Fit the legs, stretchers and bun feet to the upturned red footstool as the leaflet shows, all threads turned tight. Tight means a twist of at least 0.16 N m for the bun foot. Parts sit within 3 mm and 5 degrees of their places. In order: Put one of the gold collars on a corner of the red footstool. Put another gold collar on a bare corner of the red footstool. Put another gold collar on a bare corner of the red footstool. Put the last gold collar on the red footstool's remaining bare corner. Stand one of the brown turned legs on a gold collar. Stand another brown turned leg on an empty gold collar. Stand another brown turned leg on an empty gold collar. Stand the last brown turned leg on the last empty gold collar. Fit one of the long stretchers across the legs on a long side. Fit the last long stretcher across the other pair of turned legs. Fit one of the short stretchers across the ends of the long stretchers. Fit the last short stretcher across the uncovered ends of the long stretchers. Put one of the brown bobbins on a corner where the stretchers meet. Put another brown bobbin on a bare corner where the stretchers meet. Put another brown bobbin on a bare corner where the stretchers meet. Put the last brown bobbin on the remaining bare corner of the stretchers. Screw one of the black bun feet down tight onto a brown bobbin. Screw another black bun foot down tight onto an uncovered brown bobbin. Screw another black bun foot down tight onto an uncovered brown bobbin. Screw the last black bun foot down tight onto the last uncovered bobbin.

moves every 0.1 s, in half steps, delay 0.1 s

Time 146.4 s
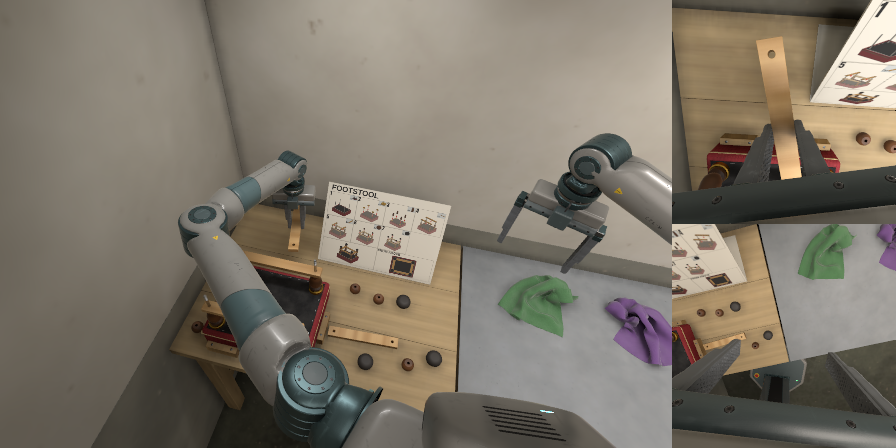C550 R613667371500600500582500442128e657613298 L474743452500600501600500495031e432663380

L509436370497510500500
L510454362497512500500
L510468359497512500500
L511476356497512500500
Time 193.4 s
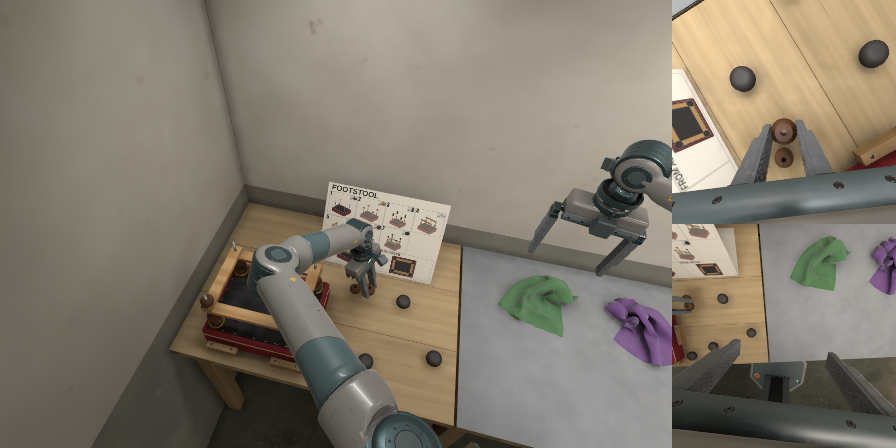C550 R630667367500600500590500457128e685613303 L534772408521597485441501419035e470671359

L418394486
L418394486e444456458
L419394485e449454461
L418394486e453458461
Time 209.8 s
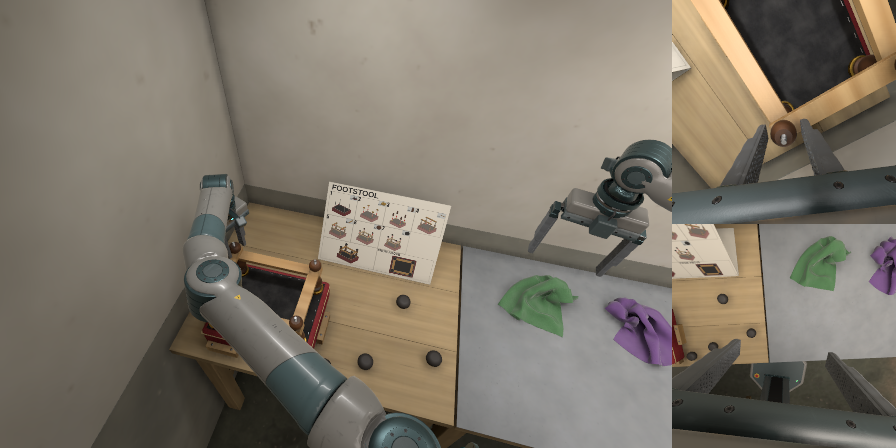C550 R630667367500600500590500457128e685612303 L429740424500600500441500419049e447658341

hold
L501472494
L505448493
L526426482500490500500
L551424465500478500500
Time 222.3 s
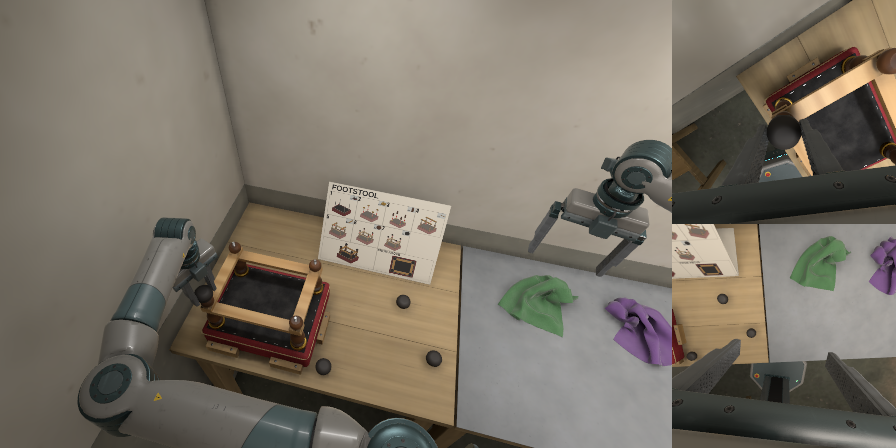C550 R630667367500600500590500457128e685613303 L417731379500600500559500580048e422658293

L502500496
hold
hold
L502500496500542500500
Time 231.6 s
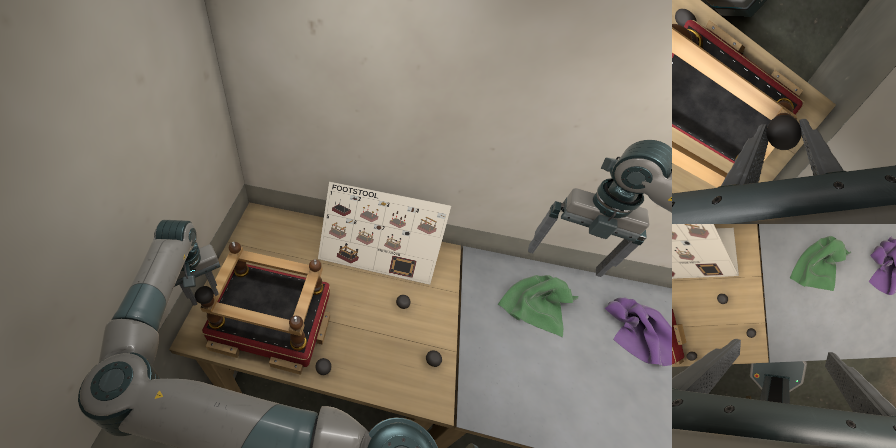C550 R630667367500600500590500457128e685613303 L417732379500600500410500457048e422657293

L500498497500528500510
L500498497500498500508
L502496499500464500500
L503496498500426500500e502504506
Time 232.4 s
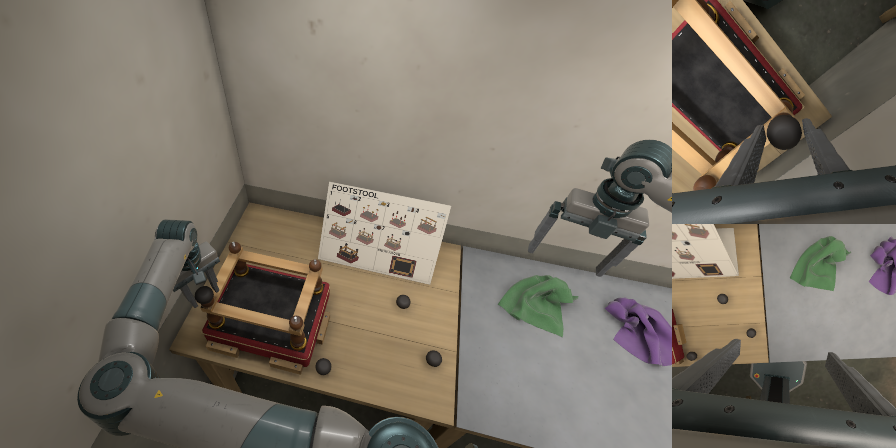C550 R630667367500600500590500457128e685613303 L417732379499600500436500423056e422657293

L500498497502370499500
L500498497500370500500e502502506
L502496496500370500500
L502496496500370500500
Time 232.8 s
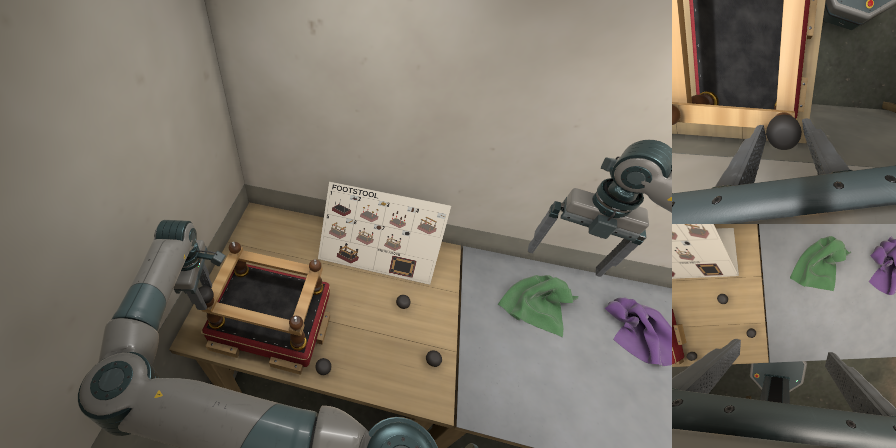C550 R630667367500600500590500457128e685613303 L417733379500600500508500400056e422657293

L502496496500370500500e502504506
L500498497501370502500
L502498499501368502500
L502498499501368502500e501500502
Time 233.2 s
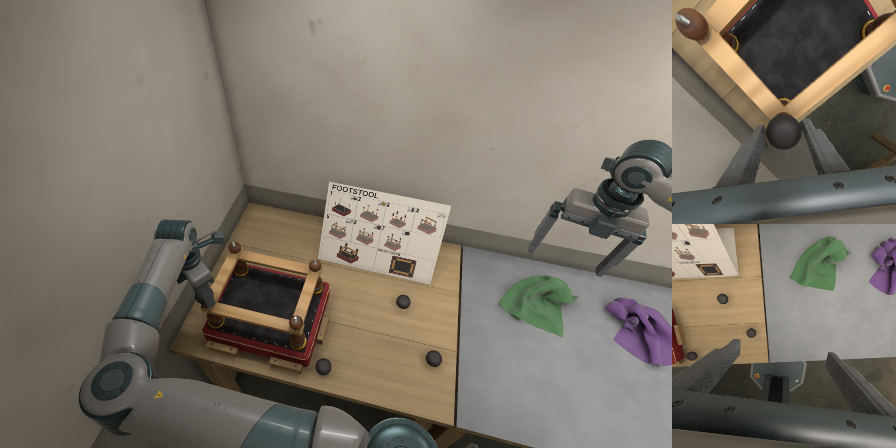C550 R630667367500600500590500457128e685613303 L417732379500600500576500434056e422658294

L503496498502370499500
L502496496502370499500
L500496497500370500500e502502503
L500498497500370500500
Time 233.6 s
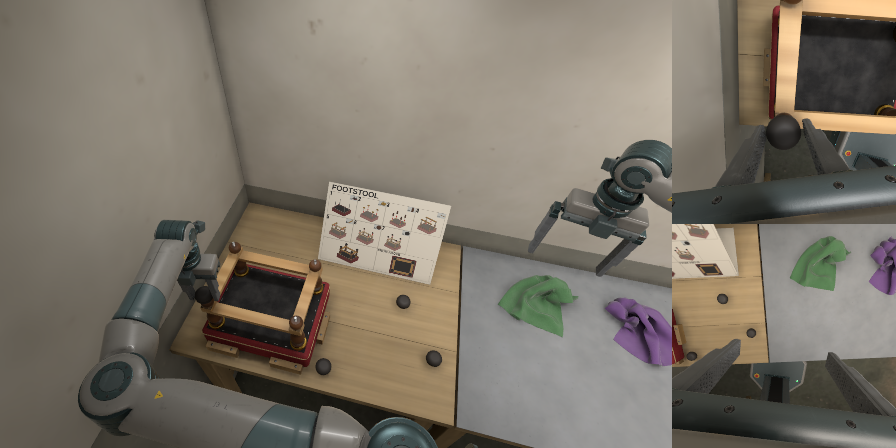C550 R630667367500600500590500457128e685613303 L417732379500600500600500507056e422657293

L500498497500370500500
L502498496500370500500e502502509
L502496496500370500500
L500496497501370502500
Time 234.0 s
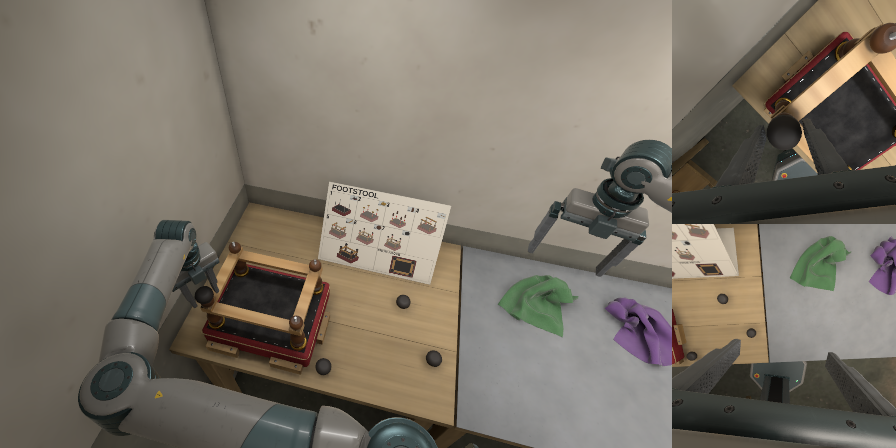C550 R630667367500600500590500457128e685613303 L417733379500600500567500574056e422657293

L500496497501370502500e501500504
L500496497500370500500
L503498498500370500500e502506506
L503498498500368500500
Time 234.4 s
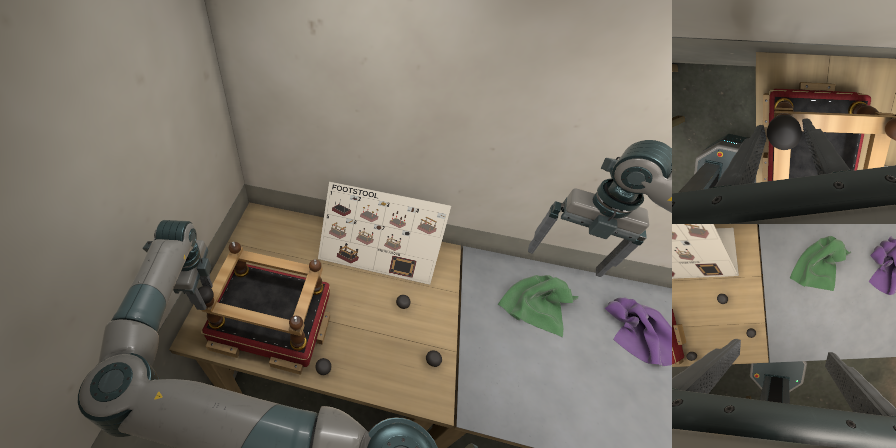C550 R630667367500600500590500457128e685613303 L417732379500600500496500600056e422657293

L503498498500368500500
L500496497500366500500e502500506
L500496497500390500500
L500496497500432500500
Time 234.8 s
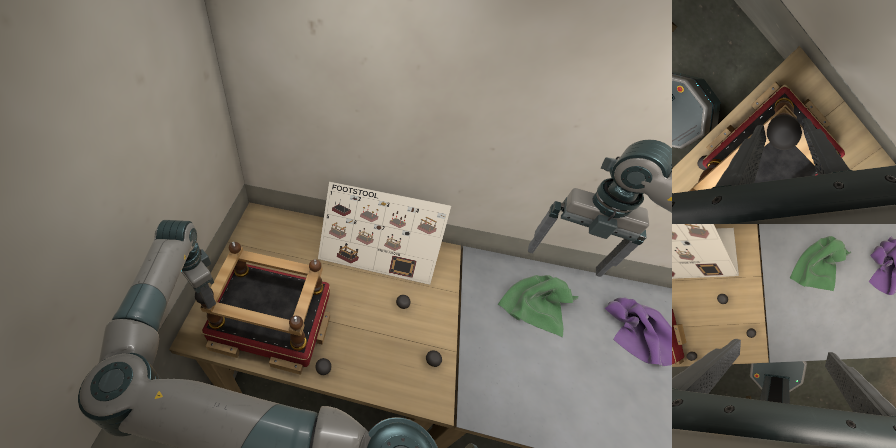C550 R630667367500600500590500457128e685613303 L417732379500600500426500568056e422658293

hold
hold
hold
hold
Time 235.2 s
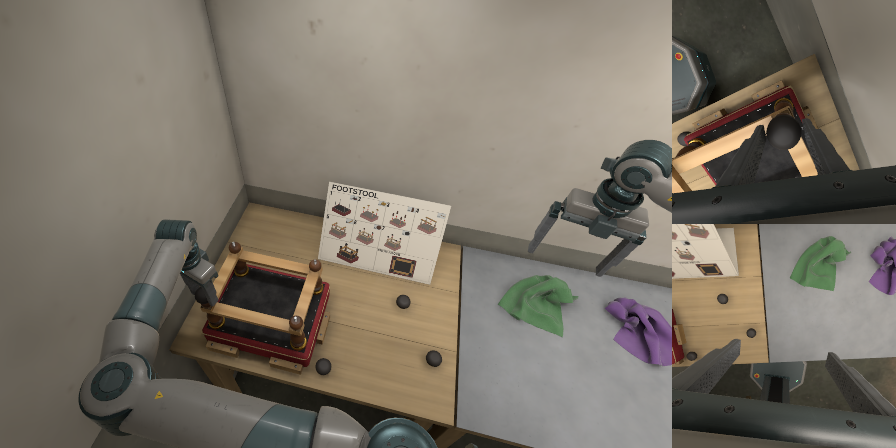C550 R630667367500600500590500457128e685613303 L417732379500600500414500551056e422658293

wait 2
L502498496500508500460
L502498496500520500460
L502498496500556500490
L502498496500592500490e502506506
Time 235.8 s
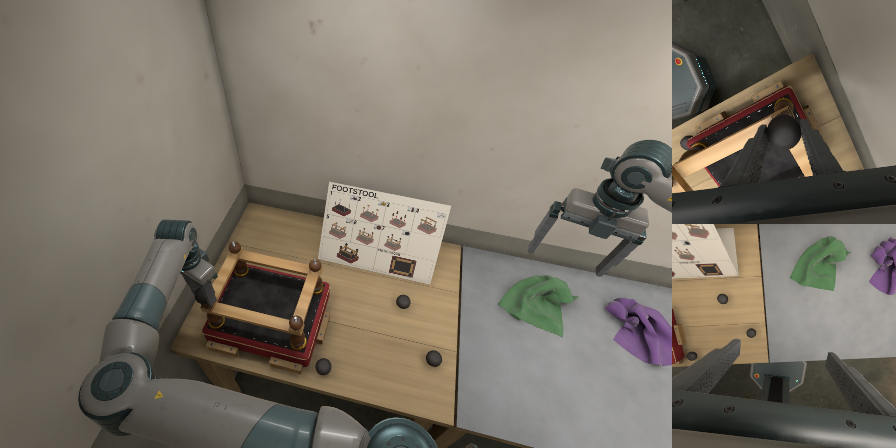C550 R630667367500600500590500457128e685613303 L417732379500600500418500557047e422658293

L502498496500618500490
L502498496500626500500
L502498496500630500500
L502498496500630500500e502500509
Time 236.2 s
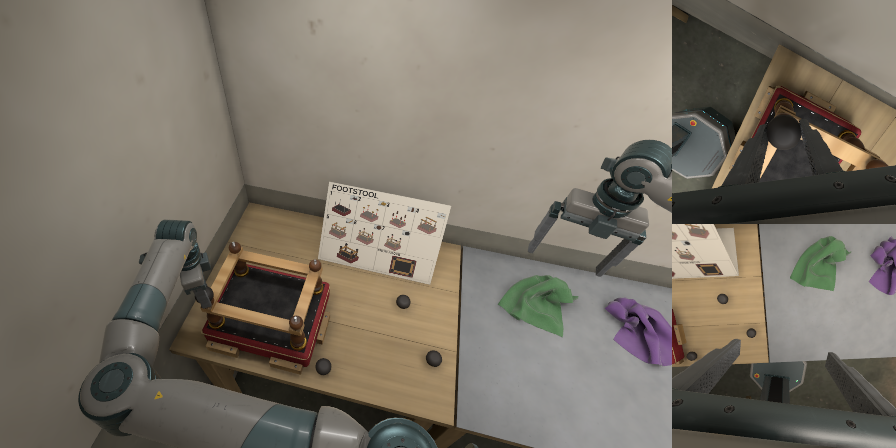C550 R630667367500600500590500457128e685613303 L417732379500600500472500596047e422658293

L502498496500630500500
L502498496500630500500
L502498496500630500500e502504509
L502498496500630500500
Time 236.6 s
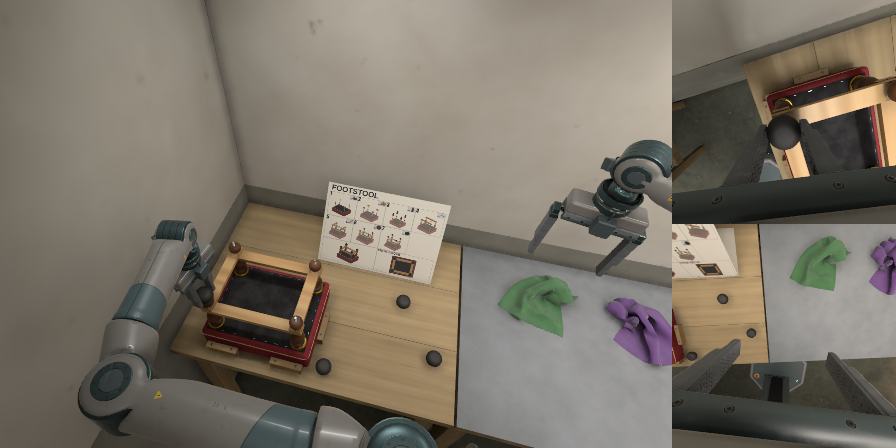C550 R630667367500600500590500457128e685613303 L417732379500600500547500588047e422657293

L502498496500630500500
L502498496500632500500e502502509
L502498496500632500500
L502498496500630500500
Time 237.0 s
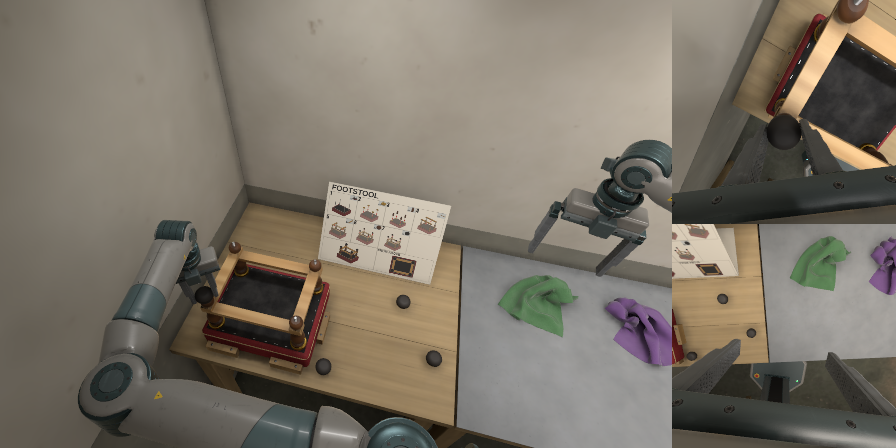C550 R630667367500600500590500457128e685613303 L417732379500600500595500530047e422658293

L502498496500630500500e502500509
L502498496500630500500
L502498496500630500500
L502498496500630500500e502500509
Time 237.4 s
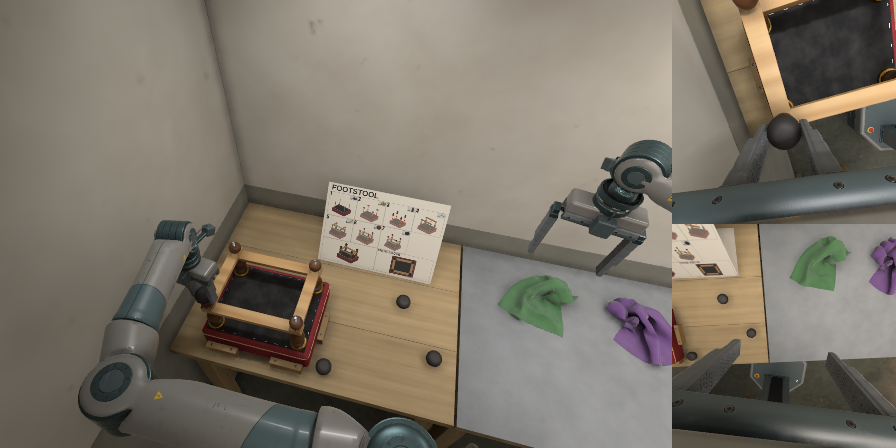C550 R630667367500600500590500457128e685613303 L417732379500600500589500455047e422658293

L502498496500632500500
L502498496500632500500
L500498497500630500500e503504510
L500498497500630500500
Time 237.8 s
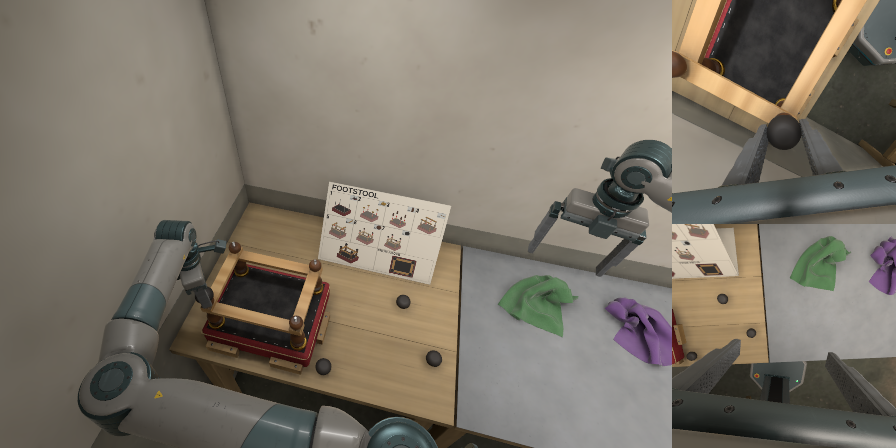C550 R630667367500600500590500457128e685613303 L417733379500600500531500405047e422657293

L500498497500630500500
L500498497501630502500
L500498497501630502500e501500504
L500498497500632500500
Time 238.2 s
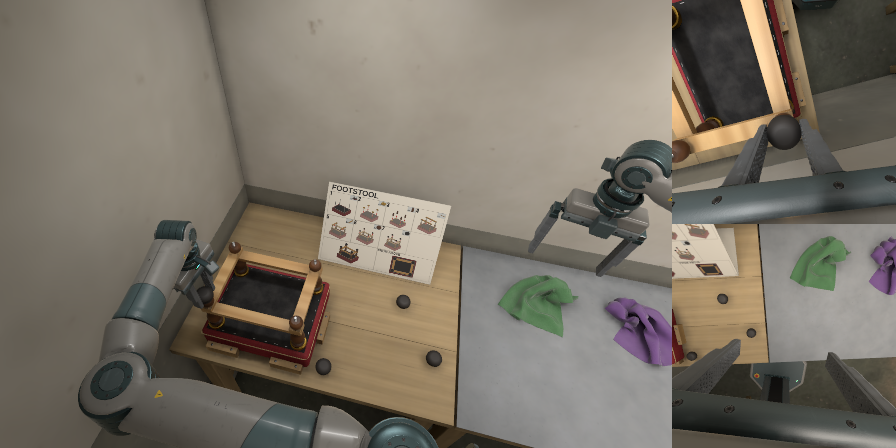C550 R630667367500600500590500457128e685612303 L417733379500600500456500410047e422657294

L500498497500632500500
L500498497500624500500e502502506
L500498497500590500500
L500498497500548500510
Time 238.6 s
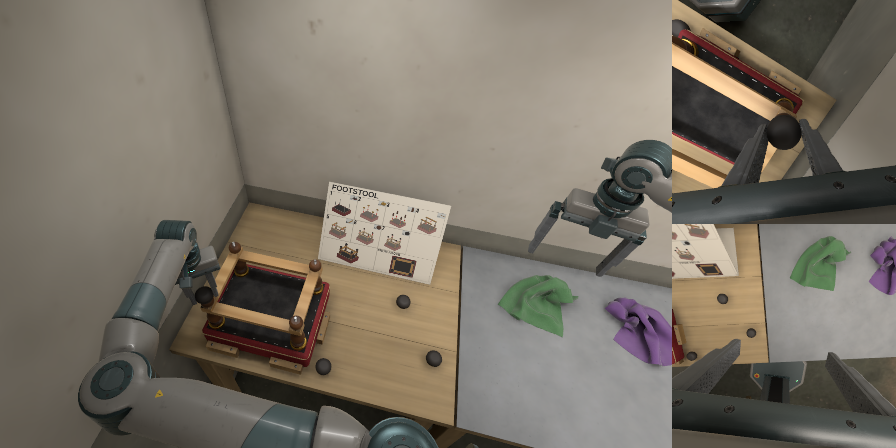C550 R630667367500600500590500457128e685613303 L417733379500600500407500465047e422657294

L500498497500512500509
L500498497500484500500
L503498498500444500500
L503496498501408502500e501502502
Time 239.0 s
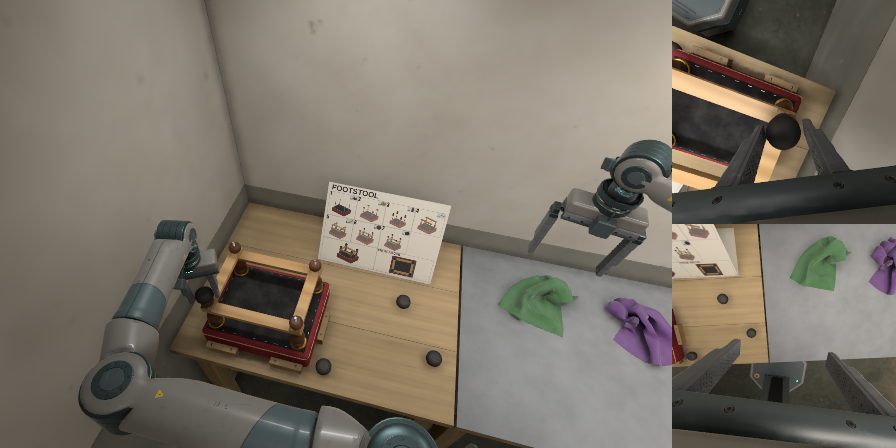C550 R630667367500600500590500457128e685613303 L417733379500600500404500471056e422657294

L502496496501384502500
L502496496500374500500
L500498497502370499500e502504506
L502498499502368499500
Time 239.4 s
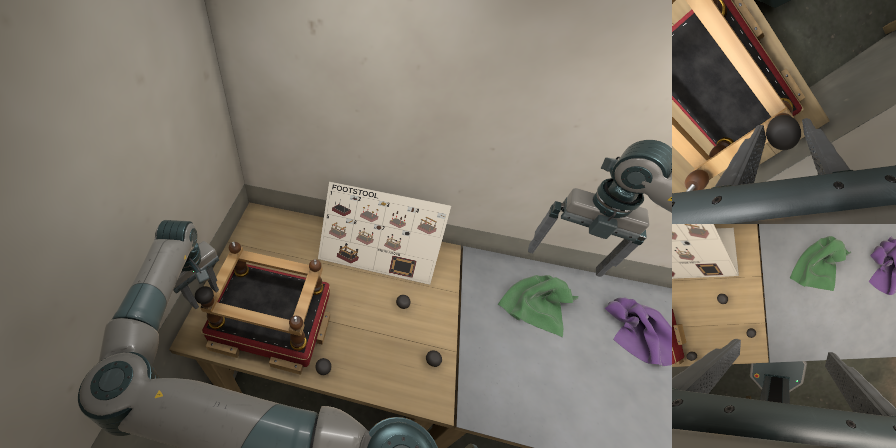C550 R630667367500600500590500457128e685613303 L417733379500600500443500418056e422657293

L500498497500370500500
L502498496500370500500e502500509
L502496496500370500500
L503496498501370502500
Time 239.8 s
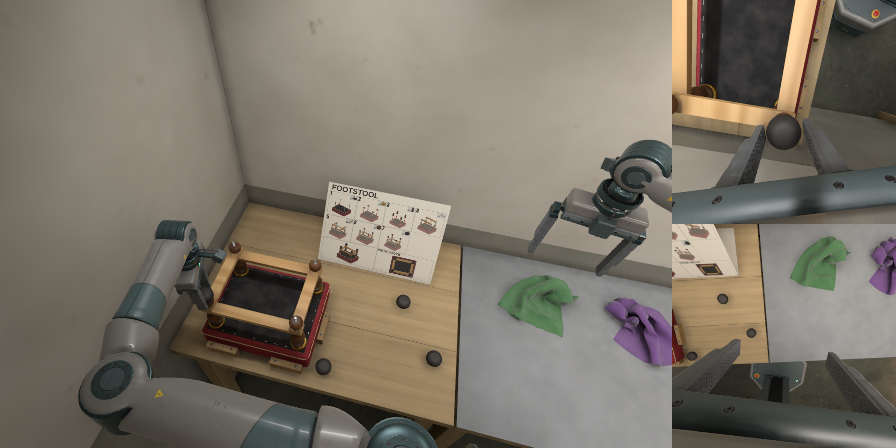C550 R630667367500600500590500457128e685613303 L417733379500600500518500402056e422657294

L500496497501370502500e501502502
L500498497500370500500
L500498497502370499500
L502496499502370499500e502504506
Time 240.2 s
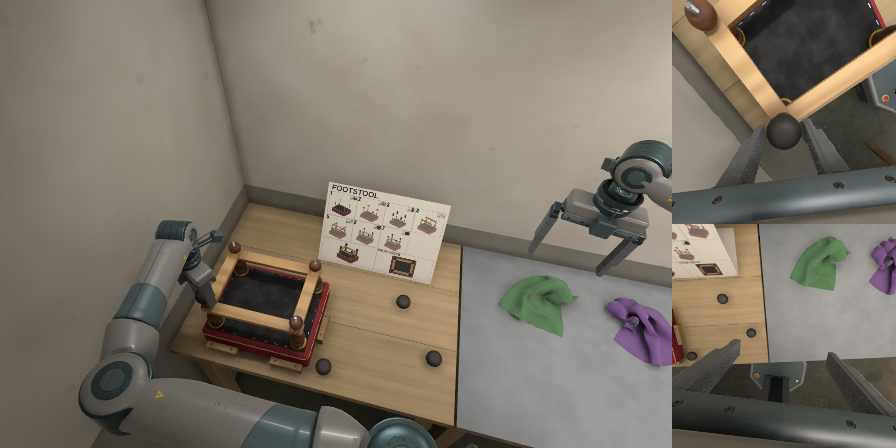C550 R630667367500600500590500457128e685613303 L417733379500600500582500442056e422657294

L502496496500370500500
L502496496500368500500
L502498496500368500500e501500504
L502498499501370502500
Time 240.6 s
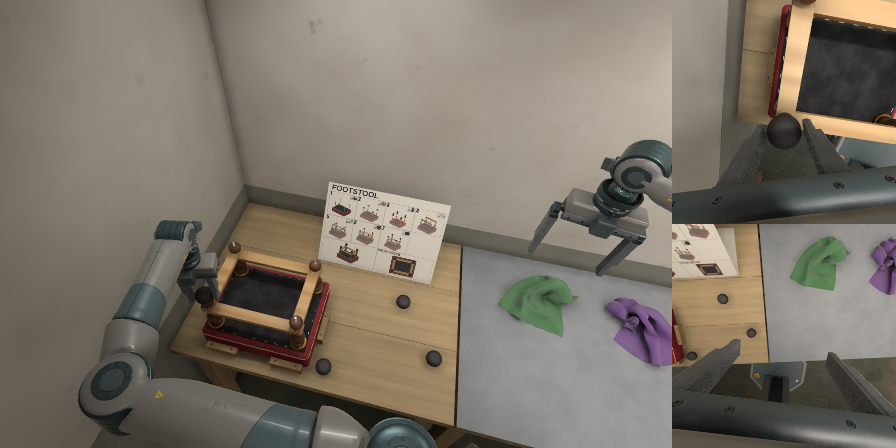C550 R630667367500600500590500457128e685613303 L417733379500600500599500516056e422657293

L502498499501370502500e502504509
L500496497500370500500
L502496496500370500500
L502498496500370500500e502502506
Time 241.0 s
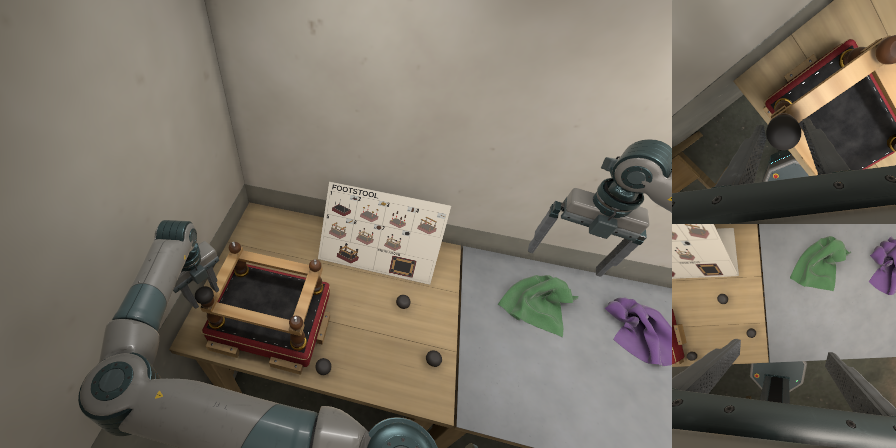C550 R630667367500600500590500457128e685613303 L417733379500600500559500581056e422658293

L502498496500370500500
L500496497500370500500
L500496497500370500500e502504506
L500496497500370500500
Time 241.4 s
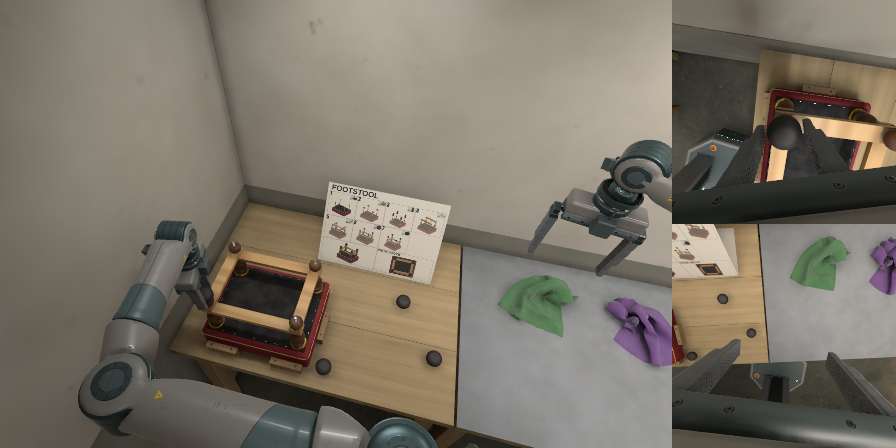C550 R630667367500600500590500457128e685613303 L417733379500600500486500599056e422657293

L503498498500368500500
L502498496500372500500e502502509
L503498498500408500500
L500496497
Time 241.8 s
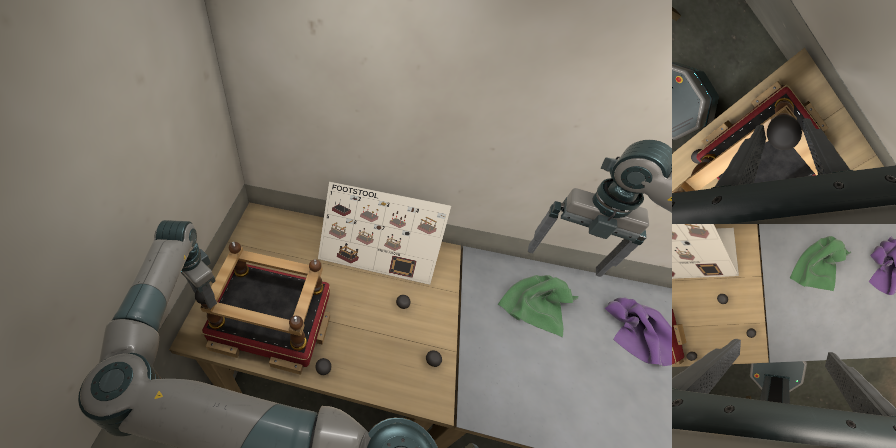C550 R630667367500600500590500457128e685613303 L417733379500600500421500562056e422658293

hold
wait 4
L503496498
hold
hold
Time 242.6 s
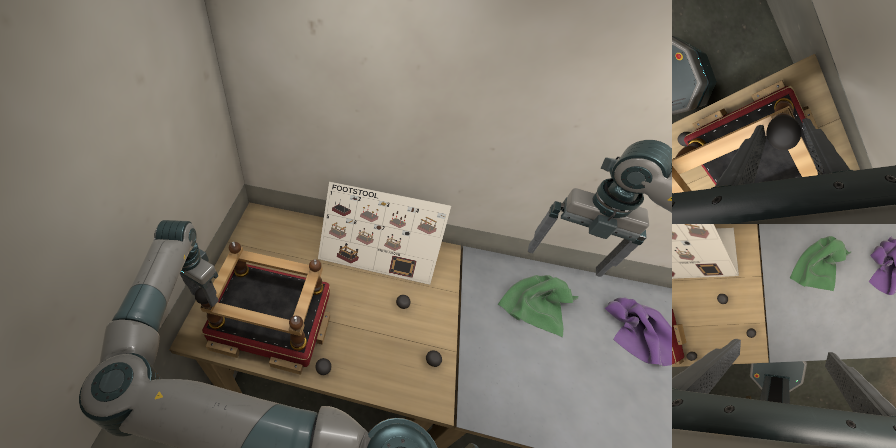C550 R630667367500600500590500457128e685613303 L417733379500600500414500551056e422658293

hold
L502498496500508500460
L502498496500520500460
L502498496500556500460
L502498496500592500490
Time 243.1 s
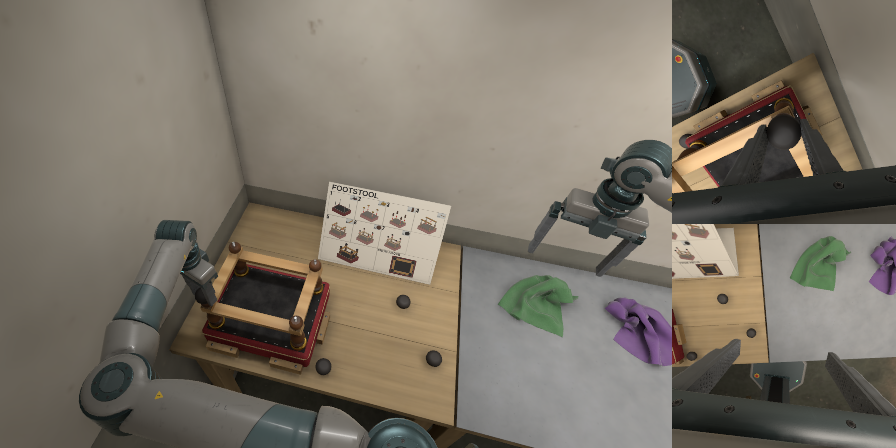C550 R630667367500600500590500457128e685613303 L417733379500600500416500555047e422658293

L502498496500618500490e502504506
L502498496500628500490
L502498496500630500500
L502498496500630500500
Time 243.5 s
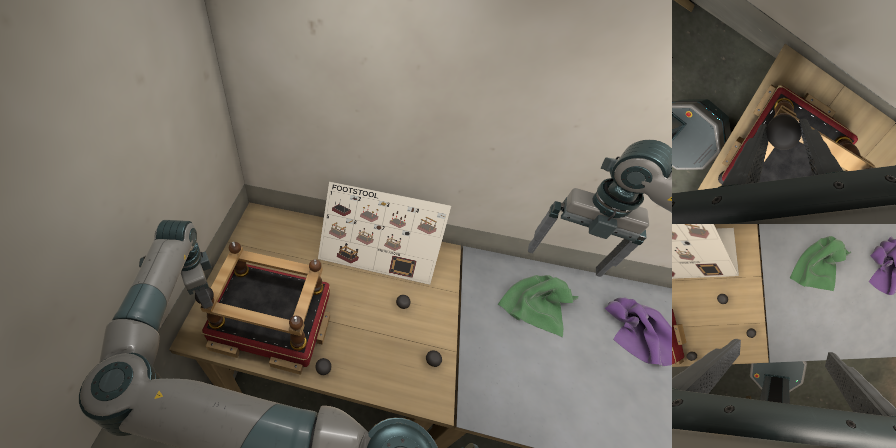C550 R630667367500600500590500457128e685613303 L417733379500600500463500593047e422658293

L503498498500630500500e502502506
L503498498500630500500
L503498498500630500500
L502498496500630500500e501498504
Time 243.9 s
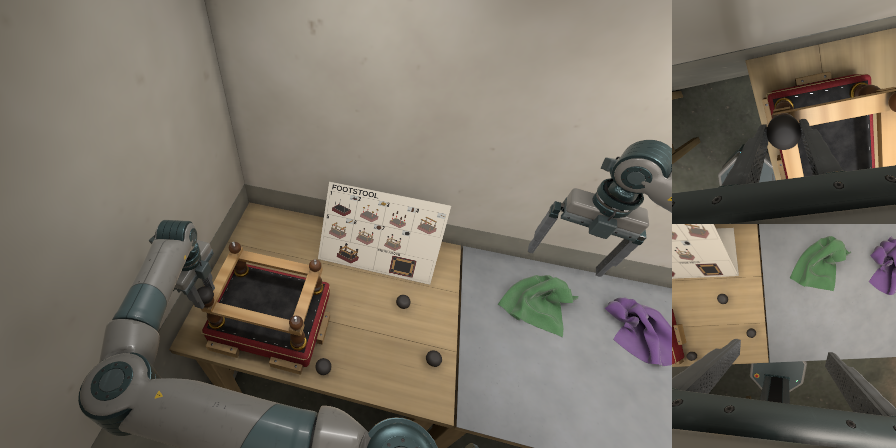C550 R630667367500600500590500457128e685613303 L417733379500600500538500592047e422658293

L502498496500632500500
L502498496500632500500e501504502
L502498496500630500500
L502498496500630500500
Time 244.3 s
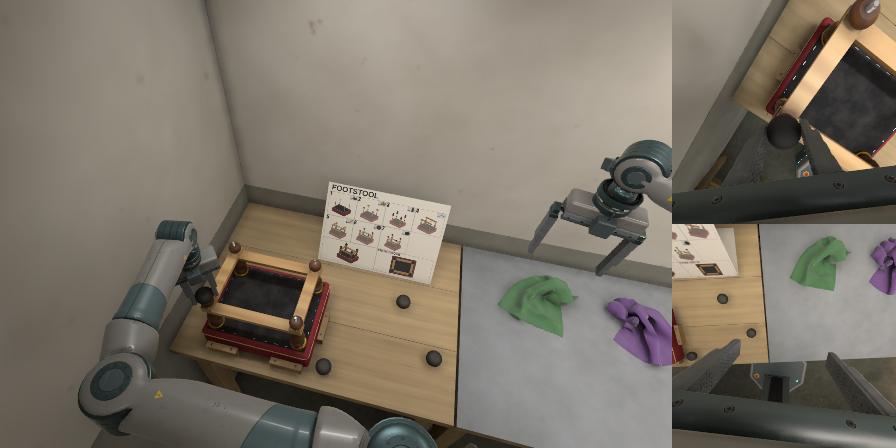C550 R630667367500600500590500457128e685613303 L417733379500600500592500539047e422657293

L503498498500630500500e502498506
L503498498500630500500
L503498498500630500500e502502509
L503498498500632500500
